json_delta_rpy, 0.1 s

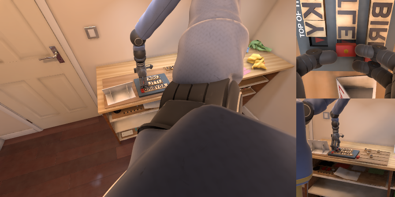R 482 -630 52, -2 -2 -100, -71 71 0, 27, tips 0 -26 159, 15 25 160, -15 22 159. Base. Head -59 51. Camera 93 -75 709, 32 -53 -78, -86 -52 0

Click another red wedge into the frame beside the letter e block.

{"arm": {"position": {"x": -1.0, "y": -1.5, "z": -1.2}, "rotation": {"roll": -0.3, "pitch": 0.1, "yaw": -0.1}, "grip": 0.16}}
